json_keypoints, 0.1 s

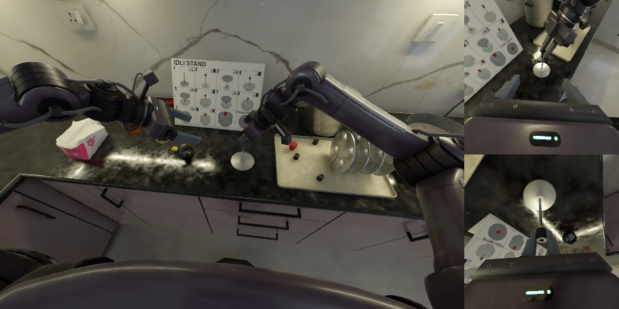R 554 9 1010, 25 41 -88, -86 50 -1, 20. L 473 165 1114, 38 -66 -64, -87 -50 0, 90. Base. Head 6 52. Camera 130 10 1447, 61 7 -79, 11 -99 0
{"right": {"points": [524.6, -40.2, 1115.7, 571.1, -1.0, 1010.4, 537.0, 18.9, 1010.1]}, "left": {"points": [427.3, 245.1, 1191.1, 425.6, 138.1, 1113.9, 521.0, 192.9, 1114.2]}, "base": [0.0, 0.0, 0.000], "head": [0.107, 0.903]}

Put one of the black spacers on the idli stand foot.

{"right": {"points": [524.8, -40.3, 1110.8, 563.0, 3.7, 1005.4, 545.7, 13.8, 1005.2]}, "left": {"points": [427.4, 244.9, 1191.1, 425.8, 137.9, 1113.8, 521.1, 192.8, 1114.1]}, "base": [-0.1, 0.0, 0.000]}
